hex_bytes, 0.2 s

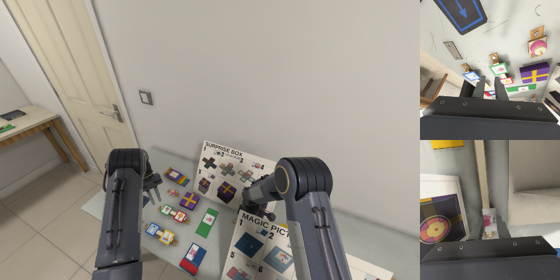R 167 791 394, 0 100 0, -42 0 -91, 28. L -259 736 482, 30 85 -43, 82 0 57, 20. Base. Camera 818, 0 61 79, 100 0 0

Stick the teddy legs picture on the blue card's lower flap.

7FB7FB7FC800800800C75800800800800800800D12800800800
